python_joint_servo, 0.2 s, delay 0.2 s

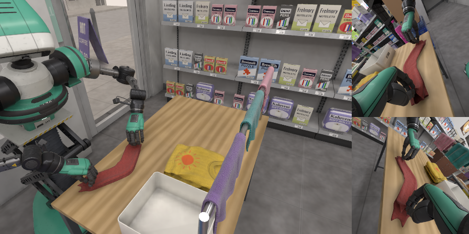R joints 64 68 -66 126 72 -47 -1, 445 -119 36, 4 6 -100, 54 84 7, 0, tips 15 44 122, 20 56 124, 4 56 124, -13 53 121, -27 55 109. L joints 48 61 -44 117 83 -59 -25, 466 141 38, 2 -6 -100, -40 91 -6, 0, tips 16 -43 122, 21 -56 125, 4 -55 124, -13 -52 122, -28 -54 110. Torso joints 170. Base. Camera 1003 -428 666, -40 74 -55, 88 47 -2
right.servo_j([1.118, 1.184, -1.161, 2.207, 1.254, -0.818, -0.023])
right.gripper.move(0.000)
right.move_thumb(0.015, 0.044, 0.122)
right.move_index(0.020, 0.056, 0.124)
right.move_middle(0.004, 0.056, 0.124)
right.move_ring(-0.013, 0.053, 0.121)
right.move_little(-0.027, 0.055, 0.109)
left.servo_j([0.840, 1.059, -0.771, 2.047, 1.447, -1.030, -0.429])
left.gripper.move(0.000)
left.move_thumb(0.016, -0.043, 0.122)
left.move_index(0.021, -0.056, 0.125)
left.move_middle(0.004, -0.055, 0.124)
left.move_ring(-0.013, -0.052, 0.122)
left.move_little(-0.028, -0.054, 0.110)
torso.move(0.170)
base.move(0.000, 0.000, 0.000)

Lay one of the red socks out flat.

right.servo_j([1.111, 1.175, -1.169, 2.198, 1.241, -0.825, -0.022])
right.move_thumb(0.016, 0.046, 0.121)
right.move_index(0.021, 0.053, 0.123)
right.move_ring(-0.013, 0.054, 0.121)
left.servo_j([0.835, 1.052, -0.783, 2.043, 1.427, -1.030, -0.425])
left.move_thumb(0.017, -0.048, 0.120)
left.move_index(0.021, -0.052, 0.124)
left.move_middle(0.004, -0.054, 0.124)
left.move_ring(-0.013, -0.053, 0.122)
